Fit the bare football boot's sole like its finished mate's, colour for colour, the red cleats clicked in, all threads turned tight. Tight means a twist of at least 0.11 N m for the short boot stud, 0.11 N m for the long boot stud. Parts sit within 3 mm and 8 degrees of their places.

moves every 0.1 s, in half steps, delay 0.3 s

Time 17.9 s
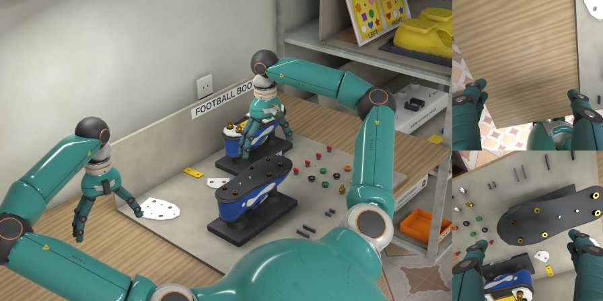C530 R518716627499600500414500449126t500425646i512574647m488574647e583674592 L423717546500600500587501550126t500575645i512426647m488426647e395675479

hold
B500499500
B501497499
B503493499
B504489498
B505486497
B506483496
B507479496
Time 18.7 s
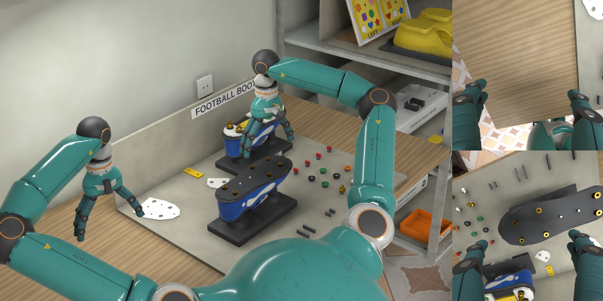C530 R519716628500600500414500449126t500425646i512574647m488574647e585674594 L425718547500600500587500550126t500575645i512426647m488426647e397675482

B508476496
B509474495
B510471494
B511469494
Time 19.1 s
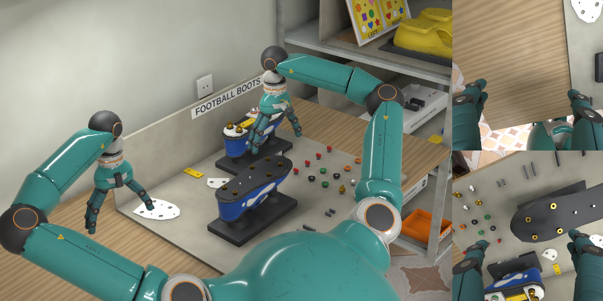C530 R526716635500600500413500450126t500425646i512574647m488574647e593674601 L431718555500600500587500549126t500575645i512426647m488426647e403675491

B511467494
B512466494
B513464493
B513463493
